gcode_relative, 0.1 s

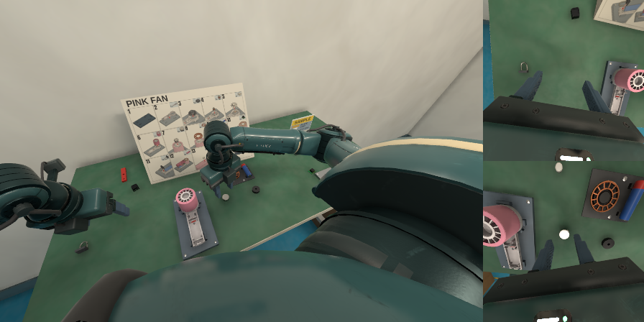R 383 -182 60, 0 0 -100, 16 -99 0, 40. L 448 116 115, 30 -9 -95, -31 -95 0, 78. Base. Camera 96 -47 502, 58 -41 -71, -58 -82 0

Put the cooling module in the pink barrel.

T2 G91 G1 X2.2 Y21.9 Z-0.2 A0.5 B1.7 C2.7 S78.5
